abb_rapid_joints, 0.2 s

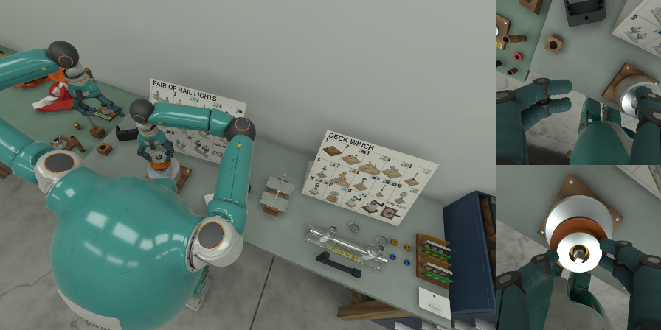R joints 110 15 -68 100 -83 93 -19, 288 132 172, 0 1 -100, 62 -79 -1, 46, tips 0 -32 146, 12 31 146, -12 31 146. L joints 89 112 -55 124 -63 97 -26, 312 377 263, 1 0 -100, 42 -91 1, 77, tips 0 79 144, 12 -15 131, -12 -15 130. Torso joints 467. Base. Camera -119 -320 954, 54 14 -83, 37 -93 9
T_ROB_R: MoveAbsJ [110.4,15.1,-68.1,100.5,-82.9,92.8,-19.1], vmax, fine, tool0;
T_ROB_R: g_MoveTo 45.9;
T_ROB_R: Set_thumb [0.0,-31.6,145.6];
T_ROB_R: Set_index [11.5,31.5,146.3];
T_ROB_R: Set_middle [-11.5,31.3,146.1];
T_ROB_L: MoveAbsJ [89.0,111.7,-55.4,124.4,-62.7,96.8,-26.1], vmax, fine, tool0;
T_ROB_L: g_MoveTo 76.9;
T_ROB_L: Set_thumb [0.0,79.1,143.8];
T_ROB_L: Set_index [11.5,-14.7,130.6];
T_ROB_L: Set_middle [-11.5,-15.0,130.3];
Set_torso [467.3];
Set_base [0.0,0.0,0.0];

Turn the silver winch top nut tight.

T_ROB_R: MoveAbsJ [111.4,15.7,-69.1,100.9,-82.3,91.4,8.5], vmax, fine, tool0;
T_ROB_R: g_MoveTo 31.1;
T_ROB_R: Set_thumb [0.0,-26.4,144.0];
T_ROB_R: Set_index [11.5,27.9,145.6];
T_ROB_R: Set_middle [-11.5,27.7,145.5];
T_ROB_L: Set_thumb [0.0,79.0,143.8];
T_ROB_L: Set_index [11.5,-14.8,130.6];
T_ROB_L: Set_middle [-11.5,-15.1,130.2];
Set_base [-0.1,0.0,0.0];
